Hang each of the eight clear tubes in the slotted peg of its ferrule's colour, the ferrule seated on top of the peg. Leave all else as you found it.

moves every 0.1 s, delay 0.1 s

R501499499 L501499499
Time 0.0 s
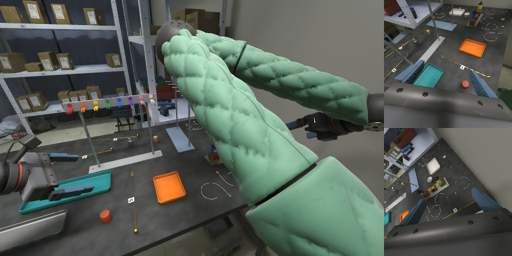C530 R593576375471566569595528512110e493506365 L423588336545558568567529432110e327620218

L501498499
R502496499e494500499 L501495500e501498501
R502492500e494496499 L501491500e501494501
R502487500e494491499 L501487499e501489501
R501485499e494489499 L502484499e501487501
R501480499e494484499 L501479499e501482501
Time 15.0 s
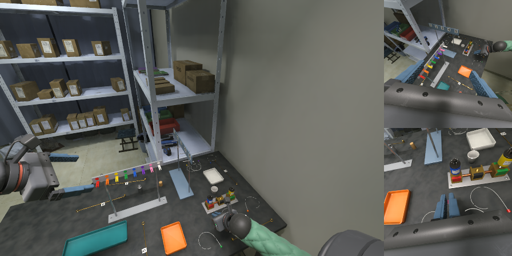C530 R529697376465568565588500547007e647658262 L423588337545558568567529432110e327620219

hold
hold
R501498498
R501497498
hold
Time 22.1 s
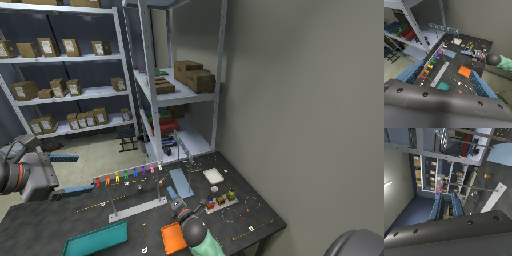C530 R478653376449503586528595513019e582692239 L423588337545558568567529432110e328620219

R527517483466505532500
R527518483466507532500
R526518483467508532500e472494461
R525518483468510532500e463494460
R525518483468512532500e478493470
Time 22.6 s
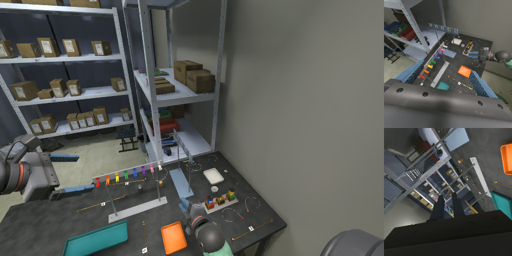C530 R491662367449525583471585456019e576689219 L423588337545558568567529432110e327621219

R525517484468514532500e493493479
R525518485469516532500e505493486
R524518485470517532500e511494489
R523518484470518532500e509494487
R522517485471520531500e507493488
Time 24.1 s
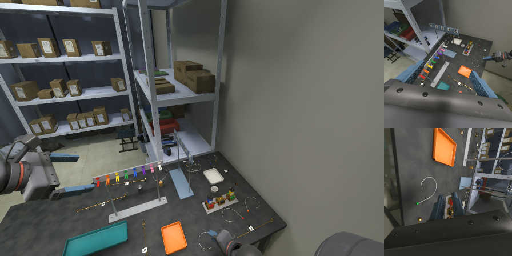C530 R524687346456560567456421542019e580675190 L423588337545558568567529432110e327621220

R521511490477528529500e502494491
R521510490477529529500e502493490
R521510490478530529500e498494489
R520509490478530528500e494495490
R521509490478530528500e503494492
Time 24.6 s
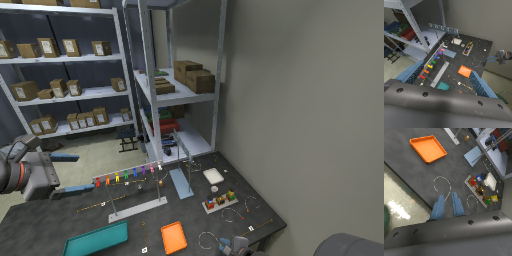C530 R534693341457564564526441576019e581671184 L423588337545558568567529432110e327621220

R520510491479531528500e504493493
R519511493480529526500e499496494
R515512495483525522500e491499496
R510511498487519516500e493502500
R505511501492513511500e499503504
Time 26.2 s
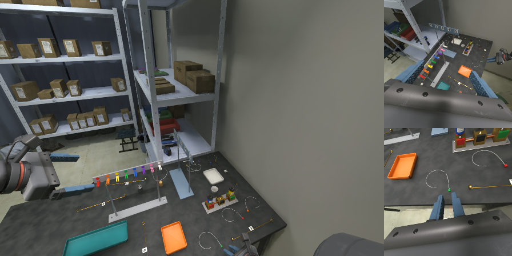C530 R540706343461568562585500553019e581671184 L423588338545558568567529432110e327621220

R492516516500503500500e498512518
R495512510500502500500e494509513
R497509507500501500500e492507509
R497508506e493506509
R499505503e496504506
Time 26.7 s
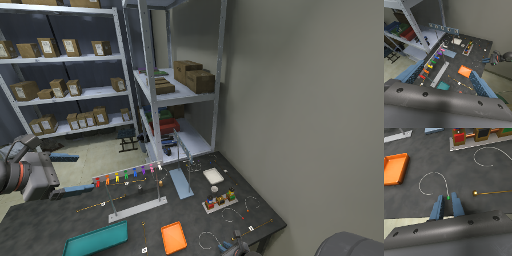C530 R536714350464568563587500550019e580676191 L423588337545558568567529432110e327621220

R501502501e498503503
Re498502502
R501500500500500500487
hold
hold
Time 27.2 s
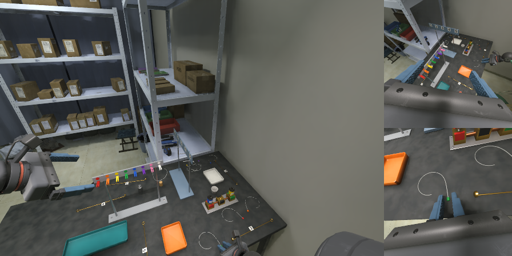C530 R536715350464568563587500550019e580676192 L423588337545558568567529432110e327621220

hold
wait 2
R502494499
R502486499
R503476496e501499499
R505469492e503497496
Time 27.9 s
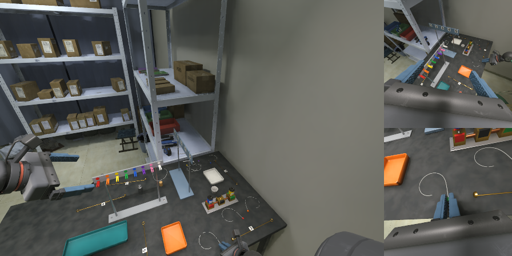C530 R536712350464569563587500550007e580676192 L423588337545558568567529432110e327621220

R507466489e504495493
R507469489e504495493
R505477492e503497496
Re501499499
R502497499
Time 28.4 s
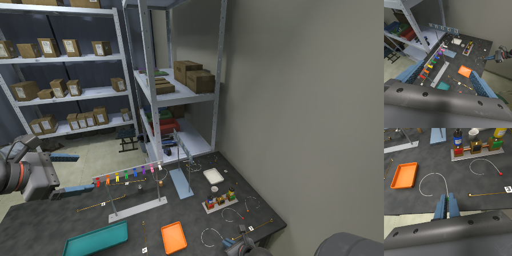C530 R539698346464569563587500550007e582674188 L423588337545558568567529432110e327621220

hold
hold
hold
R491493502503495496500e492507507
R479487506506489492500e497510515
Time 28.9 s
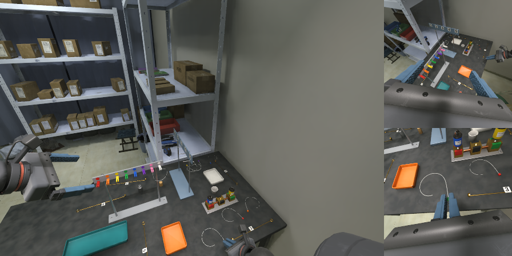C530 R539697346464569563587499550007e582673188 L423588337545558568567529432110e327621220

R464479512511481487500
R453473516515475483500
R445468518517470479500e531521560
R440465519519468477500e533523575
R441466519520467476500e531521587
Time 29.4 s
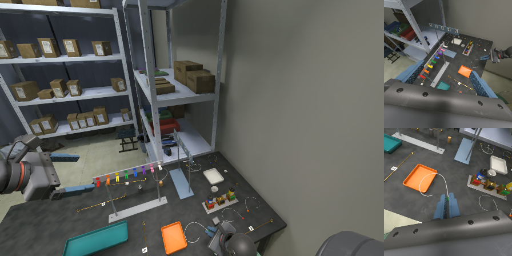C530 R516685353458565563555463575007e589680204 L423588338545558568567529432110e327621220

R442468518519468476500e526518595
R444468518519467476500e522513606
R445469518519467475500e517507614
R451473517517468476500
R455475516515469477500
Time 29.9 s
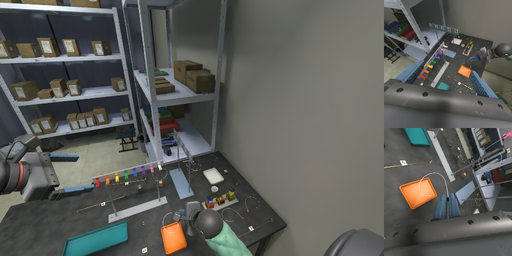C530 R486669362451564559487428568007e601688251 L423588337545558568567529432110e327621219

R459477515513470478500
R461477514512471478500
R462478512511473479500e482478593
R462478511510473479500e475475590
R463479511509474479500
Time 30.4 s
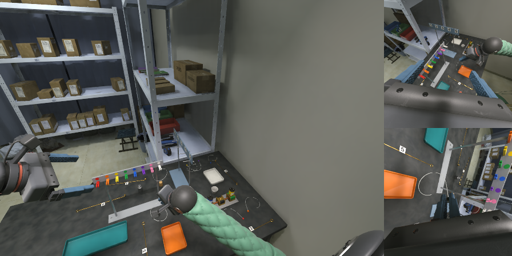C530 R465659368450571550433432530007e598681301 L423588336545558568567529432110e327620218

R464479510507474479500
R464478509506474478500
R465479508505474478500
R463477509505473478500
R462477509503472478500
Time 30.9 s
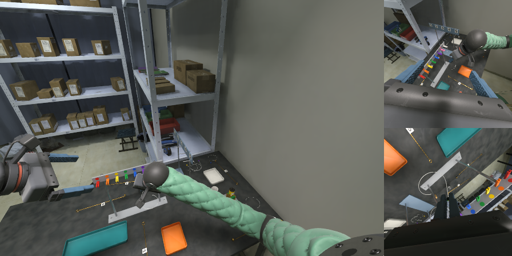C530 R447649373461583539408463486007e580666338 L423588336545558568567529432110e328620218

R462477510502472479500
R466482512501475482500
R474489512500482487500
R485495511500490493500
R493500507
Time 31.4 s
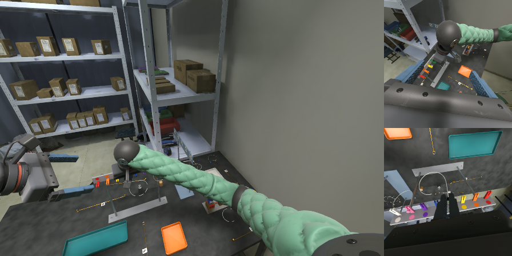C530 R430641379475593528415493448007e557649359 L424588336545558568567529432110e328620217

R499501504
hold
R501499500
hold
hold
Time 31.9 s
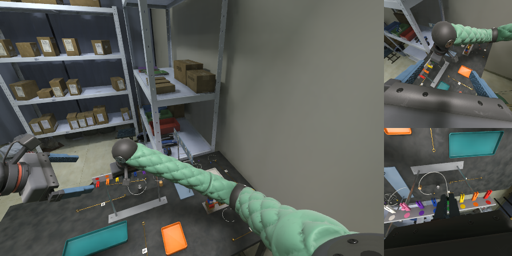C530 R428641381475593527416493446007e554647361 L424588336545558568567529432110e328620218

hold
R499498505
R497498509500499500500
R496498510
R496499509
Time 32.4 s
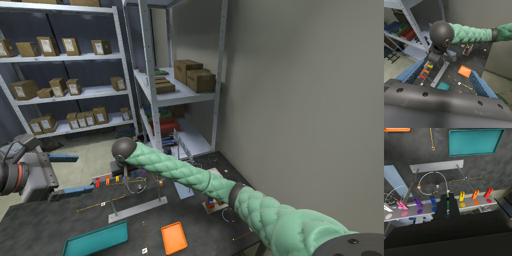C530 R427641383475593527416493446007e553647361 L424588336545558568567529432110e328620218

R497500508
R499501506
R501502503
R501502501500500500512
hold
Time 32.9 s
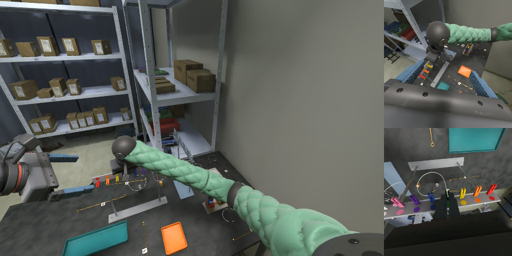C530 R425643387475593527416493446007e552646362 L424588336545558568567529432110e328620218

hold
hold
hold
hold
R502499499
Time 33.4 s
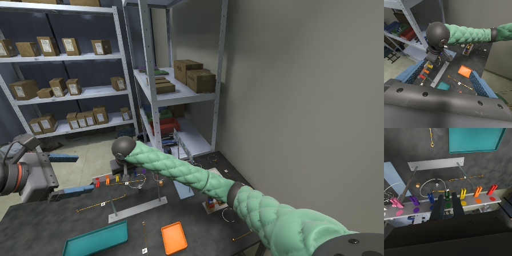C530 R425643387475593527416493446019e552646362 L424588336545558568567529432110e328620218

hold
R503495498
R505486495499500501500
R510480490500502502500e502496503
R518482482501505503500
R528491479502512508500
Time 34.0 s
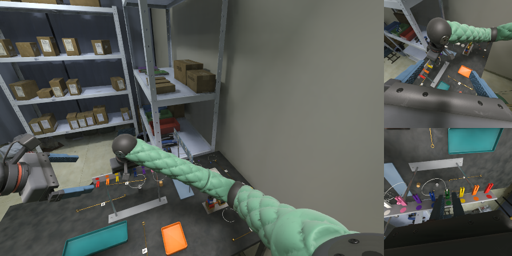C530 R427639385474593527416492447019e553645362 L424588336545558568567529432110e328620217

R539505484503522516500
R547514490504530523500e559533464
R549517494504531526500e565531458
R547516495502529526500e561530452
R545516495500526524500
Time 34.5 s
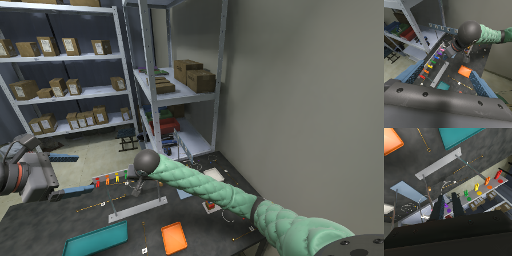C530 R446641378462581544408467481019e577658349 L424588336545558568567529432110e328620218

R546517496498525523500
R545517496497523522500
R547519497495522521500
R550520497494521520500e544515436
R552520497492521519500e541511436
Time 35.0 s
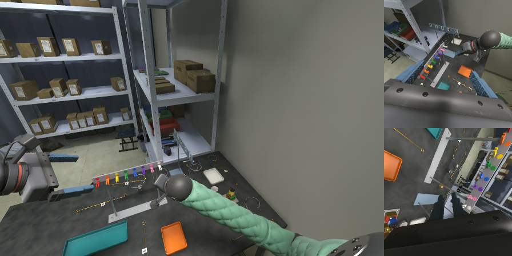C530 R469650376454567559429433520019e603671318 L423588336545558568567529432110e327620218

R556522497490522519500e537509433
R559524497489523519500e533507429
R562526498488523518500
R564527498486523518500
R567528497485524519500e516501423
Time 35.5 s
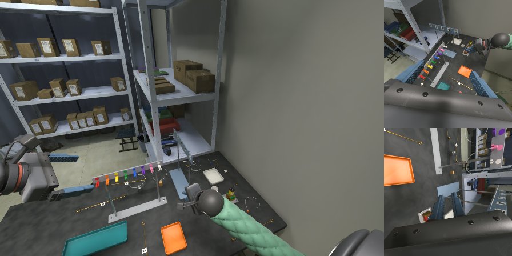C530 R497662376456563564468422554019e623674283 L423588336545558568567529432110e327620218

R568529497485524520500e510499424
R568529497486524521500e504498427
R567529498485525522500e498497432
R567529498485525522500e493496439
R566528498485524522500e491496447
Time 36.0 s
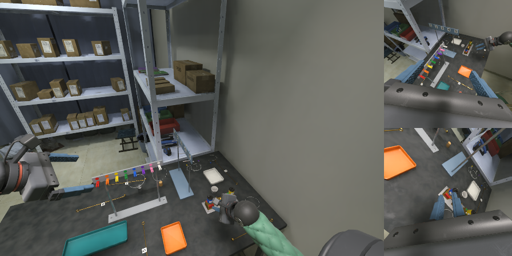C530 R531676375460565564523439576019e629672244 L423588337545558568567529432110e327620219

R567530497484524523500e490497454
R568530497484524524500e489498462
R564529498484523523500e488499471
R559530499485521521500e488501479
R541530502489516515500e487504491
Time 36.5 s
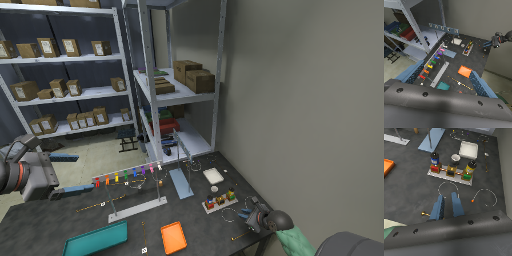C530 R565692374460567562571480567019e626669221 L423588337545558568567529432110e327620219

R523530504493510509500e488508499
R508522505
R501513504
R499505502500500500500
R500502500
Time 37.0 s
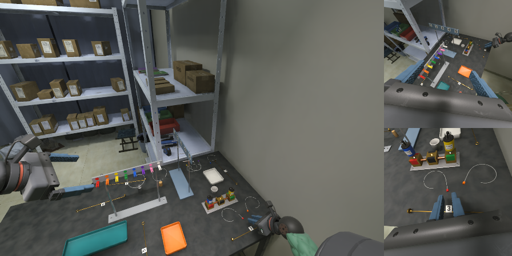C530 R576705376459568561583500556019e621671219 L423588337545558568567529432110e327621219

R500500499
hold
hold
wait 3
R499499499
hold
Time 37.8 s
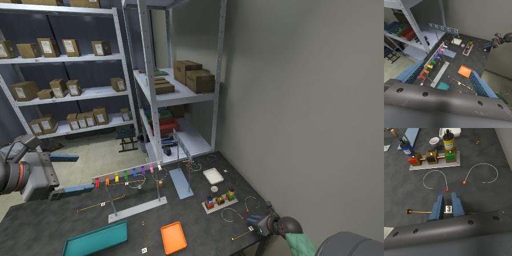C530 R576705376459568561583500556019e621672219 L423588337545558568567529432110e327621219

hold
hold
R496504505500501500500
R491509510
R488512514501501500500
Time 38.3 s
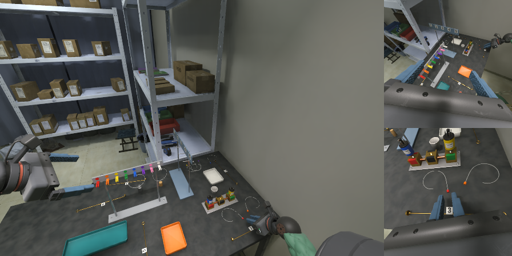C530 R575707378459568561583500556019e620672220 L423588337545558568567529432110e327621219

R489513513501501500500
R492511510
R495508507e495506510
R497507504e497504508
R498507503e497503507
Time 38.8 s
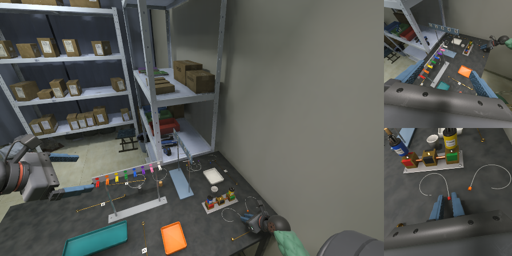C530 R570713383460567562584500555019e615677225 L423588337545558568567529432110e327620219

R498504502e497503506
hold
hold
R501498499500500500487
hold
hold
